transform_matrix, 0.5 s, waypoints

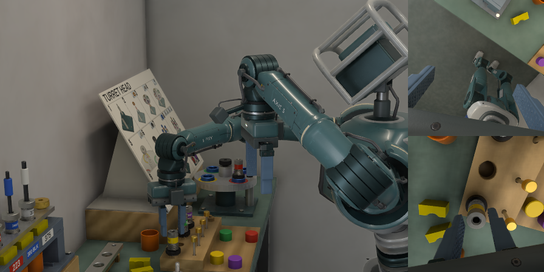R 514 73 1077, 1 0 -100, -86 -51 -1, 33. L 279 320 1293, -1 0 -100, 34 -94 0, 110. Base. Camera 152 1551 1670, 18 -96 -23, -98 -18 -1
right matrix: 0.511 -0.859 0.006 0.514 -0.860 -0.511 0.001 0.073 0.003 -0.006 -1.000 1.077; gripper: 0.033
left matrix: 0.941 0.339 -0.005 0.279 0.339 -0.941 0.002 0.320 -0.004 -0.004 -1.000 1.293; gripper: 0.110
base: 0.000 0.000 0.000

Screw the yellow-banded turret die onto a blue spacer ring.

right matrix: 0.511 -0.859 0.007 0.514 -0.859 -0.511 0.001 0.073 0.003 -0.007 -1.000 1.066
left matrix: 0.941 0.339 -0.005 0.280 0.339 -0.941 0.002 0.319 -0.004 -0.004 -1.000 1.293
